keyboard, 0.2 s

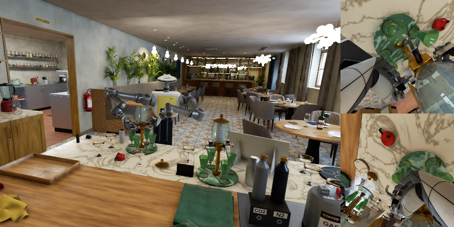R -272 467 1653, 95 0 -31, 0 100 -1, 26, tips 15 27 134, 26 69 136, 7 71 135, -11 47 60. L -202 466 1819, -95 0 31, 0 -100 0, 26, tips 15 -27 134, 25 -70 135, 6 -69 135, -11 -47 60. Base. Camera 702, 1 21 98, 100 -3 0

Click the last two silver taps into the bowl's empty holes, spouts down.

R> x15 L> x15
